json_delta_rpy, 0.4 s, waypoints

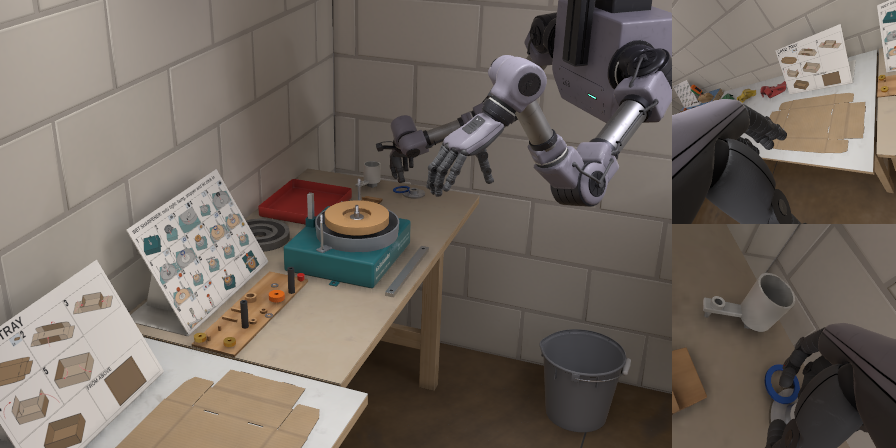R 301 -660 61, -6 11 -99, -20 -98 -10, 20, tips 15 20 109, 23 66 110, 5 44 75, -11 40 66, -27 38 59. L 593 425 527, 0 0 -100, -100 0 0, 96, tips 15 12 123, 26 -105 124, 5 -106 125, -16 -106 122, -40 -102 103. Base. Camera 1286 1890 1202, -26 -86 -43, -96 29 -1

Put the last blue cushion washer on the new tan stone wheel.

{"right": {"position": {"x": -30.2, "y": -31.1, "z": -7.7}, "rotation": {"roll": -1.0, "pitch": 0.4, "yaw": -1.3}, "grip": 0.14, "thumb": {"thumb_x": 0.1, "thumb_y": 6.3, "thumb_z": -0.2}, "index": {"index_x": 0.2, "index_y": -1.7, "index_z": -0.2}, "middle": {"middle_x": 0.0, "middle_y": -0.6, "middle_z": 0.6}, "ring": {"ring_x": -0.2, "ring_y": 0.0, "ring_z": -0.8}, "little": {"little_x": -0.3, "little_y": -0.1, "little_z": 0.1}}, "left": {"position": {"x": 0.0, "y": -0.3, "z": -0.2}}, "base": {"forward": -0.2, "left": -0.1, "turn_left": 0.0}}
